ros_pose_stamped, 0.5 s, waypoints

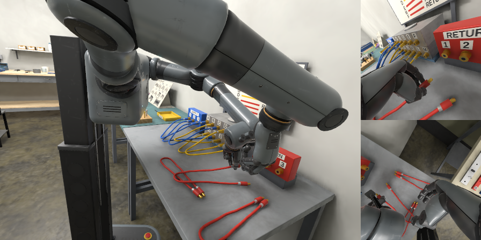R 450 -267 1058, -25 81 -54, 15 -51 -84, 48, tips 17 14 124, 26 78 125, 6 79 125, -13 40 67. L 521 -61 886, 20 3 -98, -7 -100 -5, 9, tips 18 -37 122, 25 -64 124, 6 -60 125, -13 -42 57. Base. Camera 226 -708 1279, 7 95 -30, 100 -5 8
right_pose: {position: {x: 0.4496, y: -0.2672, z: 1.0577}, orientation: {x: -0.866, y: -0.130, z: 0.074, w: 0.476}}
right_gripper: {position: 0.0477}
right_thumb: {thumb_x: 0.0168, thumb_y: 0.0143, thumb_z: 0.1238}
right_index: {index_x: 0.0264, index_y: 0.0784, index_z: 0.1249}
right_middle: {middle_x: 0.0056, middle_y: 0.0786, middle_z: 0.1248}
right_ring: {ring_x: -0.0131, ring_y: 0.0403, ring_z: 0.0669}
left_pose: {position: {x: 0.5212, y: -0.0613, z: 0.8862}, orientation: {x: -0.994, y: 0.035, z: -0.098, w: 0.020}}
left_gripper: {position: 0.0089}
left_thumb: {thumb_x: 0.0175, thumb_y: -0.0365, thumb_z: 0.1222}
left_index: {index_x: 0.0251, index_y: -0.0640, index_z: 0.1239}
left_middle: {middle_x: 0.0056, middle_y: -0.0600, middle_z: 0.1245}
left_ring: {ring_x: -0.0135, ring_y: -0.0422, ring_z: 0.0572}
base: {forward: 0.0000, left: 0.0000, turn_left: 0.000}

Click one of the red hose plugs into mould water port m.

right_pose: {position: {x: 0.4977, y: -0.2242, z: 0.9696}, orientation: {x: -0.966, y: -0.068, z: 0.020, w: 0.249}}
right_gripper: {position: 0.0474}
right_thumb: {thumb_x: 0.0167, thumb_y: 0.0146, thumb_z: 0.1240}
right_index: {index_x: 0.0266, index_y: 0.0786, index_z: 0.1249}
right_middle: {middle_x: 0.0056, middle_y: 0.0788, middle_z: 0.1248}
right_ring: {ring_x: -0.0131, ring_y: 0.0403, ring_z: 0.0670}
left_pose: {position: {x: 0.5204, y: 0.0433, z: 0.9430}, orientation: {x: -0.962, y: -0.098, z: -0.157, w: -0.200}}
left_gripper: {position: 0.0000}
left_thumb: {thumb_x: 0.0215, thumb_y: -0.0654, thumb_z: 0.1089}
left_index: {index_x: 0.0241, index_y: -0.0489, index_z: 0.1186}
left_middle: {middle_x: 0.0056, middle_y: -0.0438, middle_z: 0.1163}
left_ring: {ring_x: -0.0133, ring_y: -0.0414, ring_z: 0.0578}
base: {forward: 0.0001, left: 0.0000, turn_left: 0.000}
